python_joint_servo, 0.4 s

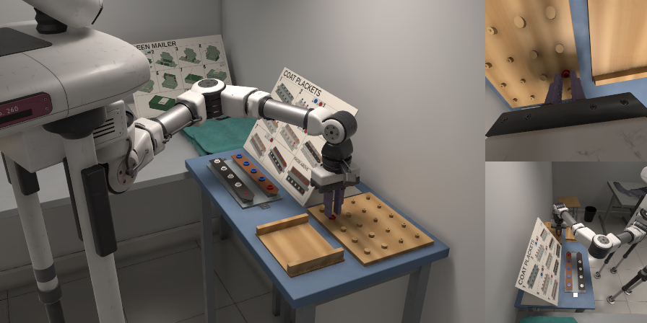R joints -16 96 90 99 84 89 28, 672 -292 42, 0 -1 -100, -94 35 0, 17. Torso joints 596. Camera -254 -898 741, 63 63 -46, 70 -71 -1
arm.servo_j([-0.274, 1.681, 1.567, 1.724, 1.459, 1.549, 0.483])
arm.gripper.move(0.017)
torso.move(0.596)

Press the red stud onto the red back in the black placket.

arm.servo_j([-0.274, 1.673, 1.577, 1.726, 1.468, 1.540, 0.483])
